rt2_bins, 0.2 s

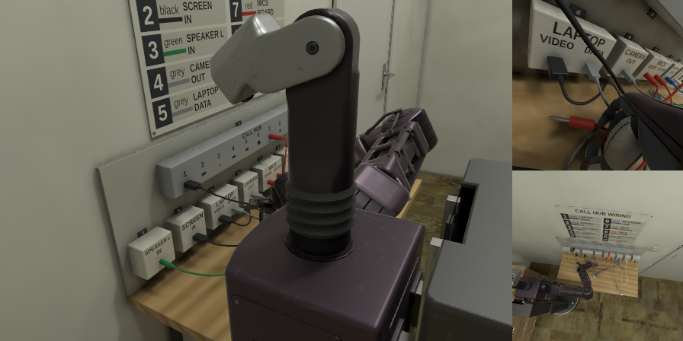R 374 -400 882, 15 14 -98, 68 -74 0, 15, tips 14 20 91, 14 59 91, 5 36 62, -8 34 55, -18 33 50. Base. Camera -82 302 1422, 51 -76 -40, -84 -54 -5

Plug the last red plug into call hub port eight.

0 128 128 128 128 128 128 207 128 128 128 127 128 129 128 128 128 128 128 128 128 128 128 128 128 128
